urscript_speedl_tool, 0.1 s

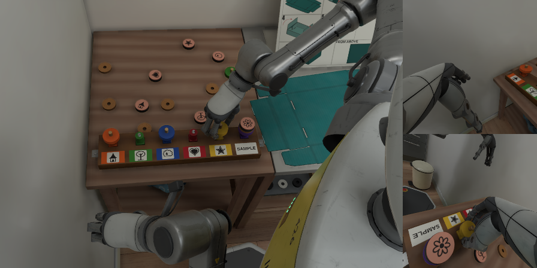R 120 873 543, 2 100 0, -77 1 -64, 37, tips 14 24 134, 27 76 135, 7 78 135, -11 44 64. L -106 792 242, -3 94 35, 100 2 4, 104, tips 9 10 133, 25 -112 135, 6 -113 135, -11 -113 131. Base. Camera 1718, 6 86 51, 100 -7 0

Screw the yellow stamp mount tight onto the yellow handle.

speedl(in_tool([-0.001, 0.004, -0.001, -0.06, -0.04, 1.55]), a=5) # right
rq_move(200) # right
set_thumb([0.000, 0.000, 0.000]) # right
set_index([0.000, 0.000, 0.000]) # right
set_middle([0.000, 0.000, 0.000]) # right
set_ring([0.000, 0.006, -0.011]) # right
speedl(in_tool([0.003, 0.000, 0.002, 0.00, 0.00, 0.00]), a=5) # left
rq_move(0) # left
set_thumb([0.000, 0.000, 0.000]) # left
set_index([0.000, 0.000, 0.000]) # left
set_middle([0.000, 0.000, 0.000]) # left
set_ring([0.000, 0.000, 0.000]) # left
set_base([0.000, 0.000, 0.00])
